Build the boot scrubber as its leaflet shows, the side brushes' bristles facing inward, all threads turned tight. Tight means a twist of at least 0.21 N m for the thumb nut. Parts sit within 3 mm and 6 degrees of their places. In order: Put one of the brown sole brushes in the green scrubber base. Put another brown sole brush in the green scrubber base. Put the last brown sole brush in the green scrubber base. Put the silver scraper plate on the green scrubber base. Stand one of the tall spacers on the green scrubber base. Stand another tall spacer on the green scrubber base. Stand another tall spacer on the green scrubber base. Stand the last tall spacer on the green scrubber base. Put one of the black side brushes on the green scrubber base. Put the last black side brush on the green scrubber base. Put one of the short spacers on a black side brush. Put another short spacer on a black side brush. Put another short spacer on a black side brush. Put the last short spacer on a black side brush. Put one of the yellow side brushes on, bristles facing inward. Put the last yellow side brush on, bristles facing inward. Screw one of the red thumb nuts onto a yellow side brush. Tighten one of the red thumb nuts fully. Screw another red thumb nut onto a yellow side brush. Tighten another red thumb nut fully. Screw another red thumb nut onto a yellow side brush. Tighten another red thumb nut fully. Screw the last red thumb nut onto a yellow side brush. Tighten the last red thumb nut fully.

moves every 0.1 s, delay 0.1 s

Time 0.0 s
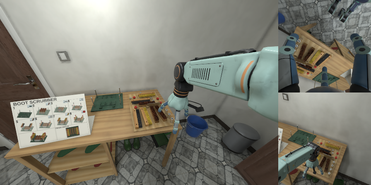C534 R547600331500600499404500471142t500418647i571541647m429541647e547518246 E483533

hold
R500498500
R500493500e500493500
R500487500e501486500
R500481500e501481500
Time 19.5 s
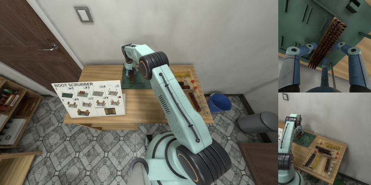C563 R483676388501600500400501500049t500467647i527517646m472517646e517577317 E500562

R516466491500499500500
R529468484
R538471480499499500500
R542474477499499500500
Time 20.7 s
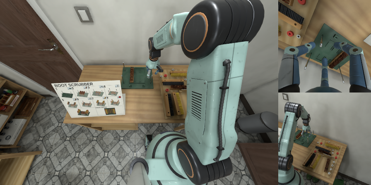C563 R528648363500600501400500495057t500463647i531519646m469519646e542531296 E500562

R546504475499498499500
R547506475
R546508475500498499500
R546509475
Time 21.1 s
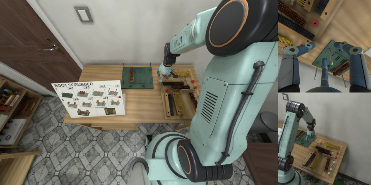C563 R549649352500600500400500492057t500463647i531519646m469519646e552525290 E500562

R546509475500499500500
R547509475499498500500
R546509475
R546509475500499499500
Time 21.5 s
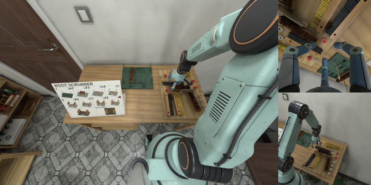C563 R569653340500600500401500490057t500463647i531519646m469519646e561523286 E500562

R547509474500498499500
R546508475
R547509475500499499500
R546509475500498499500
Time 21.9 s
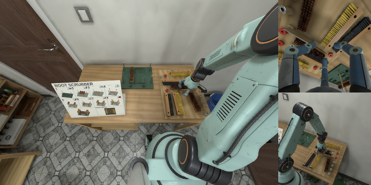C563 R590657329500600500401500488057t500463647i531519646m469519646e570522284 E500562

R546509475
R542510477499499499500
R529513485
R515515492
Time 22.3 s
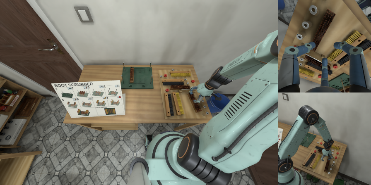C563 R610661318499600500401499485057t500463647i531519646m469519646e581524282 E500562

R506510497
hold
hold
hold
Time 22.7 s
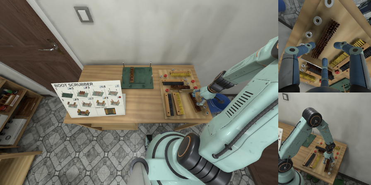C563 R614665316500600500401500485057t500463647i531519646m469519646e585527283 E500562

R500511501
R500521501
R501522500
R500518500
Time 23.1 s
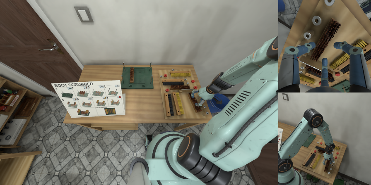C563 R614670316500600500401500485057t500463647i531519646m469519646e587530286 E500562

R500516500501499500500
R500514500
R500508500500500500500
R500503500
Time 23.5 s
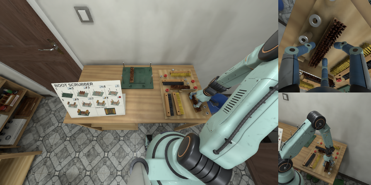C563 R614677316500600500401500484057t500463647i531519646m469519646e590535290 E500562

hold
Rt500505500i496497500m503498500
hold
Rt500505500m503498500
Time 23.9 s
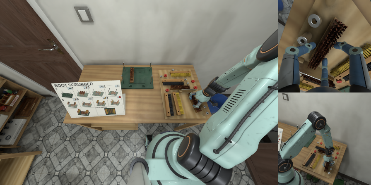C563 R614678316500600500401500485053t500466647i530517646m470518646e590535291 E500562

Rt500505500i496497500m503498500
Rt500505500i496497500m503498500
Rt500505500i496497500m503498500
Rt500501500i501500500m503498500
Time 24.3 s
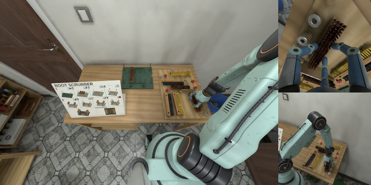C563 R614678316500600500401500485043t500471647i525515647m474516646e590535291 E500562

Ri501500500m503498501
Rm504497501
Rm504497500
Rm505496500
Rm506496499
Rm506496499
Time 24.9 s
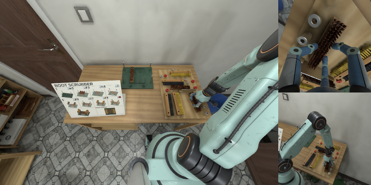C563 R614678316500600500401500485042t500471647i526515647m477514648e590535291 E500562

Ri499499500m502497499
Rt500506498i494497498m505495497
Rt500507498i493496498m506494497
Rt500507498m505494497
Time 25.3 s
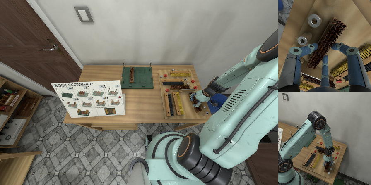C563 R614678316500600500401500485037t500471647i523514646m481513647e590535291 E500562

Ri498497499
Rm503494498
Ri500497499
hold
R500498500
R500487500
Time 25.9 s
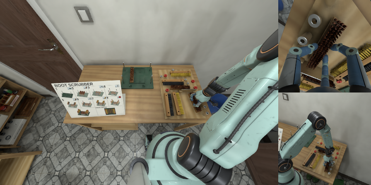C563 R614678316500600500401500485035t500471647i522513645m482513646e590535291 E500562

R499475500i500496500m502493499
R498467500
R496464502
R487466508
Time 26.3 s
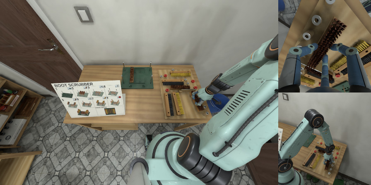C563 R613669316500600500401500485035t500471647i522513646m482512647e586529285 E500562

R476469514500501500500
R466477520
R458483525500502501500
R455486528
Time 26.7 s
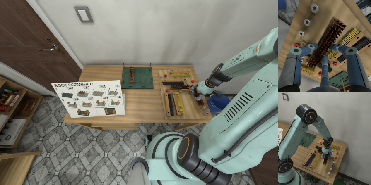C563 R604655322501600500401501486035t500470647i522513646m482512647e576521280 E500562

R456486527500501501500
R456486527500502501500
R454486528
R455486527500502501500
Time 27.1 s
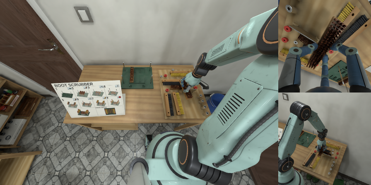C563 R584649334500600500401500489035t500470647i522513646m482512647e566520281 E500562

R455486527
R454486527500501501500
R455487527500502501500
R454488528
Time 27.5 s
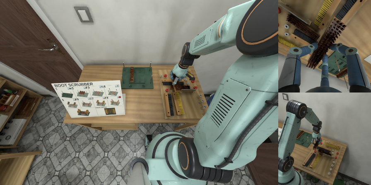C563 R564643346501600500400500491035t500470647i522513646m482512647e558520283 E500562

R454490528501502501500
R453494528
R454496528500501501500
R454499528500502501500
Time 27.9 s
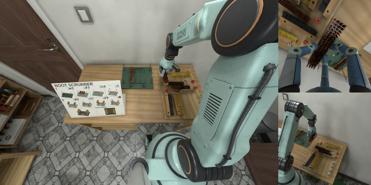C563 R544639358500600500400500494035t500470647i522513646m482512647e550524289 E500562

R454500528
R453500528501502500500
R454501527
R456507526500502501500
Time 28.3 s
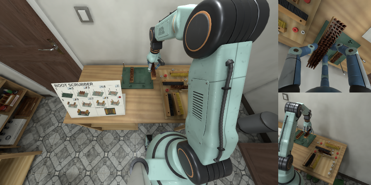C563 R524638371501600500400501496035t500470647i522513646m482512647e541532297 E500562

R457515526
R461527524501501501500
R467536520501501501500
R474540515
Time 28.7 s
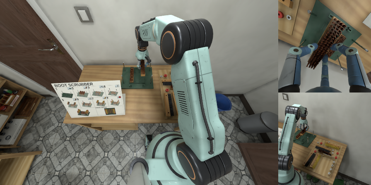C563 R505645382500600499400500499035t500470647i522513646m482512647e531546307 E500562

R482540511501501500500
R489539507
R495536504
R498530502
